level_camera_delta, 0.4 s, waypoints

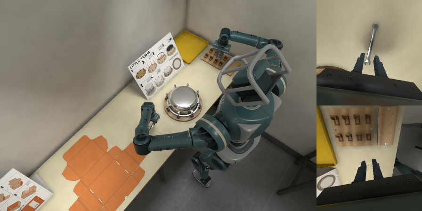R 360 1219 1054, 0 100 0, 87 0 -50, 18. L -128 1326 602, 1 100 -1, -90 1 43, 27. Base. Camera 1381, -6 88 48, 100 6 0

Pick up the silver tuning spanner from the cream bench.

R500500500 L499521499500498501500 B500500500
